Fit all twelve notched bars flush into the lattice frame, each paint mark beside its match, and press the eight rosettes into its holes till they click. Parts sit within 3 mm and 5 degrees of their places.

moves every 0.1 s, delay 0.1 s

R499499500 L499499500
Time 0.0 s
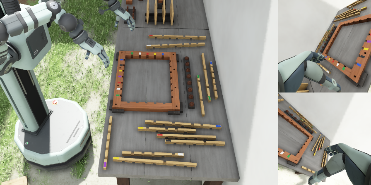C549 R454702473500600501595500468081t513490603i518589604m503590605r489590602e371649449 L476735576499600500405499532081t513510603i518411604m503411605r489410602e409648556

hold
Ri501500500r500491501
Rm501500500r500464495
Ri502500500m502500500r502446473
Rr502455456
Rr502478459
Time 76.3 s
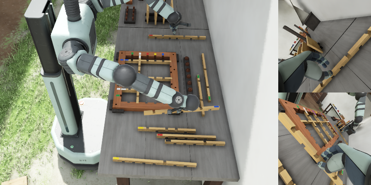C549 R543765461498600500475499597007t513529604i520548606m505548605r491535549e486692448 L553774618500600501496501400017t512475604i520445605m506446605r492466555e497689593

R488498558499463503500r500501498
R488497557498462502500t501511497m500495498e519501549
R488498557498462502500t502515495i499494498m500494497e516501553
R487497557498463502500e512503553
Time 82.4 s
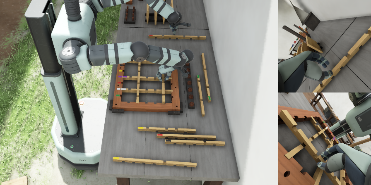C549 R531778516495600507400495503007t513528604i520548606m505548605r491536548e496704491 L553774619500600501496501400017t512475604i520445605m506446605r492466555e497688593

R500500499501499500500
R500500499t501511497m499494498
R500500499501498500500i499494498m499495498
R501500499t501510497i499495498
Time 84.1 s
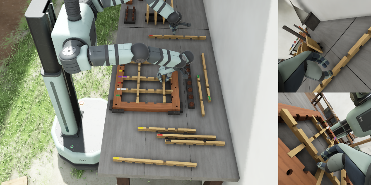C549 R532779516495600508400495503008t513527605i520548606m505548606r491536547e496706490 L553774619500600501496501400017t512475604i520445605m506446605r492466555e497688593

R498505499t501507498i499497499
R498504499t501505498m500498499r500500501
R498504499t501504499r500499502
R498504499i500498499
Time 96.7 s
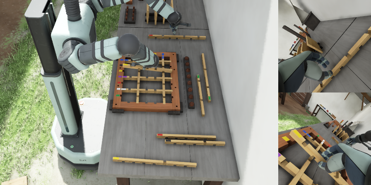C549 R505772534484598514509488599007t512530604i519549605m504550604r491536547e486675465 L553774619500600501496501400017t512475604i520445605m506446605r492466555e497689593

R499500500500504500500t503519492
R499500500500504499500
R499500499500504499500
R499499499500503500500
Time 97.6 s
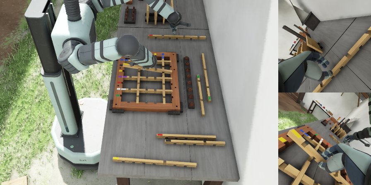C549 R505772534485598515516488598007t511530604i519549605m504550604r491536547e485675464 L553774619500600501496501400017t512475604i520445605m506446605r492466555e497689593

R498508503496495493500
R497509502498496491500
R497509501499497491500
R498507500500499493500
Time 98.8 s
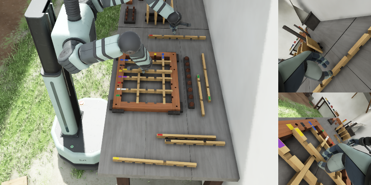C549 R505778535502600509504491600007t512530604i519549605m504550604r491536547e487675470 L553774619500600501496501400017t512475604i520445605m506446605r492466555e497689593

R499501496500499499500
R499501496500499500500
R499502498499500501500t503519492i499487495m500489495
R499502501499502501500
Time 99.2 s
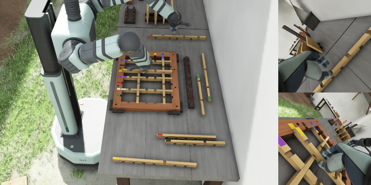C549 R505778534503600509502491600007t512531603i519550605m504550604r491536547e487675469 L553774619500600501496501400017t512475604i520445605m506446605r492466555e497689593

hold
R498500500500501500500
hold
Rt502518492i497489495m500490495
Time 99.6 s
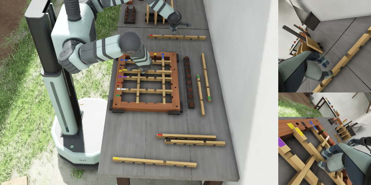C549 R505779535502600508505492600006t513530604i520549605m505550604r491536547e487675470 L553774619500600501496501400017t512475604i520445605m506446605r492466555e497689593

Rt502518493i497489496m500491495
Rt502517493
Rt502519492m499490495
R499502500
R499504500500500501500
R500505500
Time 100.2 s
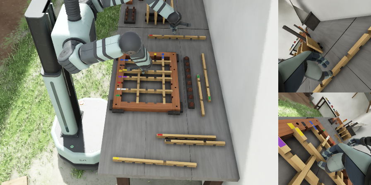C549 R505780535502600508505492600007t513530604i519549605m505550604r491536547e488676470 L553774619500600501496501400017t512475604i520445605m506446605r492466555e497688593

R499504500
R499504500t502518493
R499503500
R499502499
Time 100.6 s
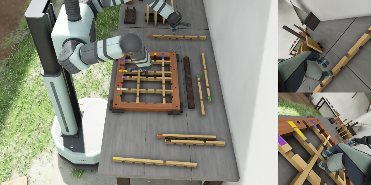C549 R505782535501600508505492600007t513530604i519549605m505549604r491536547e488678471 L553774619500600501496501400017t512475604i520445605m506446605r492466555e497688593

hold
hold
Rt501509497i500495498m499495498 L499506500
Rt499500500i500499500m500499500 L498513500
Rt500499500i500501500m500501500 L498517500
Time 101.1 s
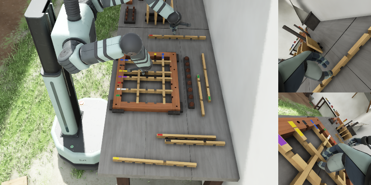C549 R505782535501600508505492600007t513530604i519549605m505549604r491536547e488678471 L553775619500600501496501400017t512475604i520445605m506446605r492466555e498689593

L498517499
Rt500500499i500501500m500501500 L498515499
Rt500499500i500501500m500501500 L498510499
R499500500t500497500i499503500m500503500 L499504500
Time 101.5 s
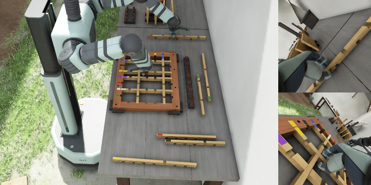C549 R505782535501600508505492600011t512528604i519551606m505551605r491536547e489678471 L553782619499600501496501400017t512475604i520445605m506446605r492466555e499694592

hold
Ri500502500r500499501
Rr500499504 L498500500500499500500
hold
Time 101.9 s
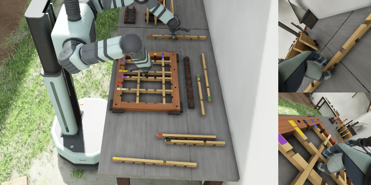C549 R505782535501600508505492600016t512525604i519554606m505554605r491536547e489678471 L553783619500600501496501400017t512475604i520445605m506446605r492466555e499695592

Rm500500501r500499504
Rt500499501i501500500r500499504
Rr500499504
Rr500499504 L498499499
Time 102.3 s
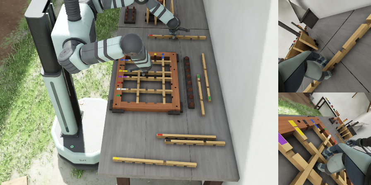C549 R505782535501600508505492600017t512525604i520554606m505554605r491535552e489678471 L553784619500600501497501400017t512475604i520445605m506446605r492466555e499695592

hold
L498498499
hold
hold
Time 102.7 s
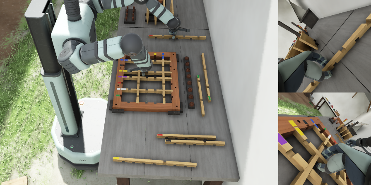C549 R505782535501600508505492600017t512524605i520554606m505554606r492534556e489678471 L553783618499600501497501400017t512475604i520445605m506446605r492466555e499695592

hold
R499491500 Lt500497500i500503500m500503500
R499481499500501500500 Lt500495500i500504500m500505500
R499472493500503500500 L499499500
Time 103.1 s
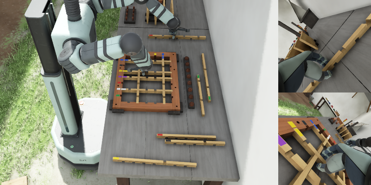C549 R505779535501600508505492600017t512524605i520554606m505554606r491534556e487675470 L553783618499600501497501400013t512473604i520447605m506448605r492466555e499695592

R500467485500505500500 Lt500498500m499502500
R501470468500510500500 Lt501491497i499504499m499504498
R502478453499514500500 Lt503478491i498510497m499510495r500500498
R503484443499517500500 Lt504469484i497515494m499515492
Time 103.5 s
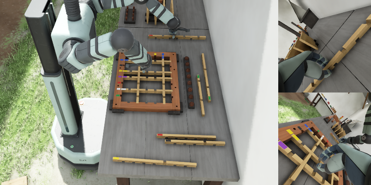C549 R506768525502600508516492598017t512524605i520554606m505554606r491534556e480667464 L553783619500600501497501400009t512471604i520449605m505450605r492466555e499695592

R504487441499518501500e467491458 L499498499t504472486r500500497
R504488441499519501500 L498491500i497515494
R504488441499519501500 L498481500t504474487r500500498
R503488442499519500500 L498469500t503476488i498514494m500513493r500500498
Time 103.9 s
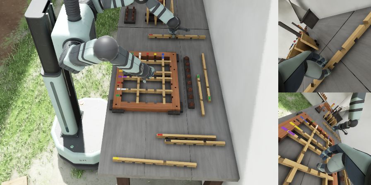C549 R508763501503600506541493591017t512524605i520554606m505554606r491534556e466662446 L553781618499600501497501400006t513469604i519450605m504450605r492466552e499694592

R503488441499519501500 L496462497500502500500t503477489i499513494m500512494r500500498
R504488441498519501500 L489465482500510500500t502479491i499512495m501511495r500500498
R504488441498519501500 L480474464500518501500t502480491m501510495r500500498
R504488441499519501500 L474485452500524502500t501480492i498511496r500499498e485467496
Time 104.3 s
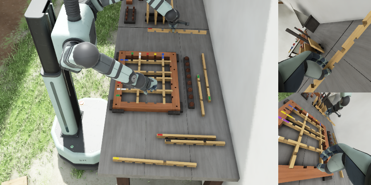C549 R510758475503600504565495576017t512524605i520554606m505554606r491534556e450660435 L550768613499600501487501401007t513469604i520450605m505450605r492466550e495682593

R504488442500518501500 L472493447501527503500t501481492i498510496m499510495r500499498e488476492
R504488443499518501500e486493502 L472498446501528503500t501482493m499509496
R504489445499518501500e497487512 L472500446501527502500i499509497r500499499
R504489452499516501500e505487515 L471500446501527502500r500499499
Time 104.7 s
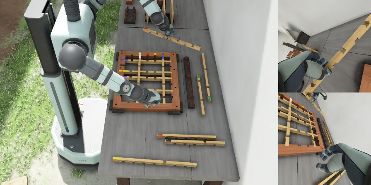C549 R513753447502600503584497554017t512524605i520554606m505554606r491534556e439657433 L538764587497600504446501416007t512470604i519450605m505450605r492465548e488669588

R503491460499513501500e509491513 L471499446501527502500
R502494470499510500500e510495510 L471498446501527502500
R501495480500507500500e509497508 L471498446501527502500
R500497490500504500500e507499504 L471499446501528501500
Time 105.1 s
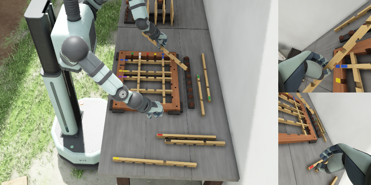C549 R514750433501600502592498540017t512524605i520554606m505554606r491534556e442654437 L526764564496600507418501443007t512470604i520450605m505450605r492464547e483664578

L471499447502528501500t501483493
L471499448502527501500m500508496
L472499449502526501500
L475499455501523501500
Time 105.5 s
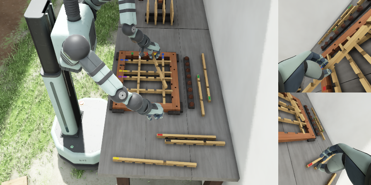C549 R514750433501600502592498539017t512524605i520554606m505554606r491534556e443654438 L516764544498599511403501476007t512470604i520450605m505450605r492464547e479662569

L479499463501519501500e496503487
L485499472501514500500e504507494
L490499481500510500500e504507496
L494499491e501503498
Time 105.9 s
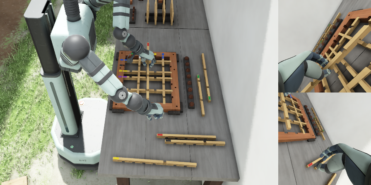C549 R514750433501600502592498539017t512524605i520554606m505554606r491534556e443654438 L509763529501599513400501501007t512470604i520450605m505450605r492464547e477663562

hold
hold
hold
hold
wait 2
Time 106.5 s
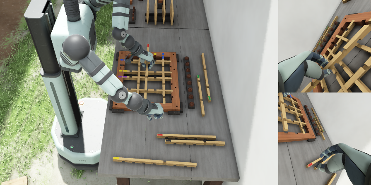C549 R514750433501600502592498539017t512524605i520554606m505554606r491534556e443654438 L508763528501599513400501504007t512470604i520450605m505450605r492464547e477663562

R499498502 L500500502
hold
hold
hold
hold
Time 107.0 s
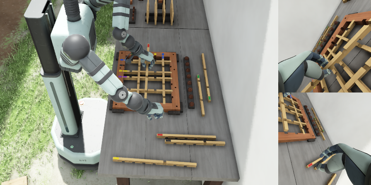C549 R514750433501600502592498539017t512524605i520554606m505554606r491534556e443654438 L508764528501599513400501503007t512470604i520450605m505450605r492464547e477663562

Le504503502
Le510507505
Le513511508
L499501502501499498500e510512502
L499503502501495495500
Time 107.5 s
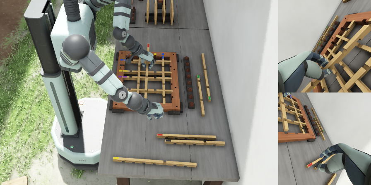C549 R514750433502600502592498539017t512524605i520554606m505554606r491534556e443654438 L508763528501599513400501503007t512470604i520450605m505450605r492464547e481666564

R499499501 L499506502501494494500
L498510501501496496500e503513486
L498511501
L500507502
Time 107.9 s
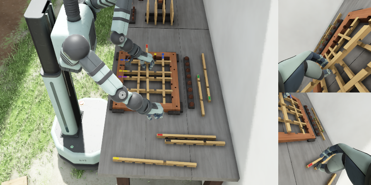C549 R514750433502600502592498539017t512524605i520554606m505554606r491534556e443654438 L508767528506599515400507497007t512470604i520450605m505450605r492464547e482671558

L500503502500502500500e498499498
L499501501500503500500
L498500501500503500500
L498500501500503500500
